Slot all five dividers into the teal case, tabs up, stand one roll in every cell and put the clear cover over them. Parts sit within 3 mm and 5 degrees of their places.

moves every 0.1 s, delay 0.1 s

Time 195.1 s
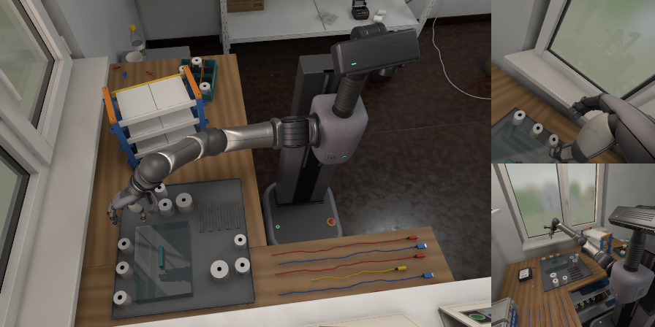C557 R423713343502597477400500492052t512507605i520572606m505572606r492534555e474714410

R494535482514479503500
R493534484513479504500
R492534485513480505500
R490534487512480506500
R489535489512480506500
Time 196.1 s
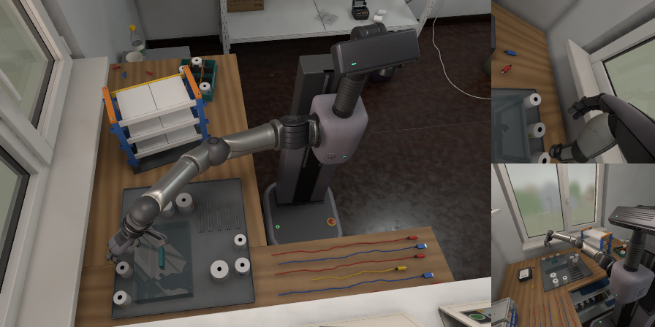C557 R413743332489598513423500436052t512507605i520572606m505572606r492534555e476716403

R482537502509480510500
R482538502509480511500
R483539502508479511500
R483541502507479512500
R483542502506480512500
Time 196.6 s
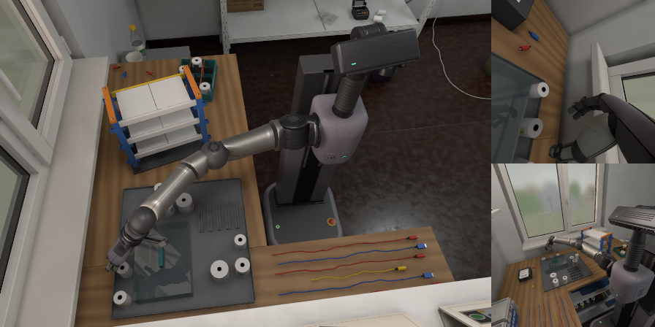C557 R405759332469593521445500417052t512507605i520572606m505572606r492534555e476721402

R486541503505483511500
R489538502503487508500
R494529502502492505500
R498520501
R501510501500499501500
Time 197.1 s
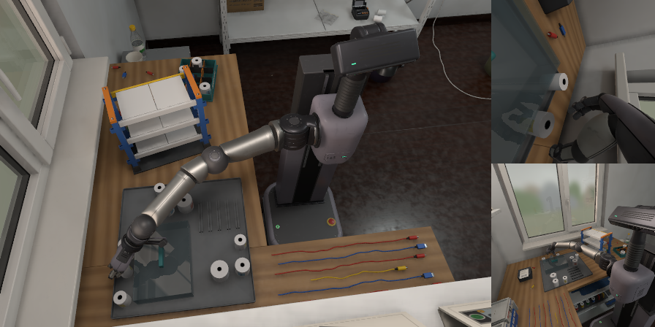C557 R398776333452586518465500406052t512507605i520572606m505572606r492534555e476726402

R502504501
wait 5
R502498500
hold
hold
R502503501
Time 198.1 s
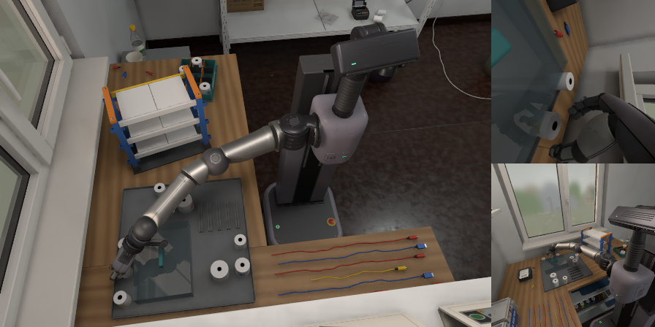C557 R398778333452586517466500406052t512507605i520572606m505572606r492534555e476727401

R502508501
R502514500
R501517500
R501515500
R501510500
